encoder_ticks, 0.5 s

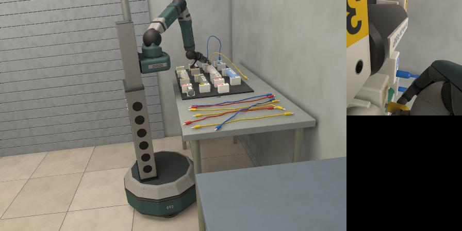R joints -38 53 118 -62 -60, 540 350 889, 83 -1 -56, 13 98 18, 1, tips 14 36 124, 16 59 125, 7 45 63. Torso joints 686. Base. Camera -169 -1700 1371, 16 91 -39, 97 -22 -10
1614,2655,3393,1343,1371,1,14,36,124,16,59,125,7,45,63,686,0,0,2048

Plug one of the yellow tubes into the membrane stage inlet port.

1614,2680,3379,1336,1371,0,20,66,110,22,29,110,7,45,63,686,0,0,2048
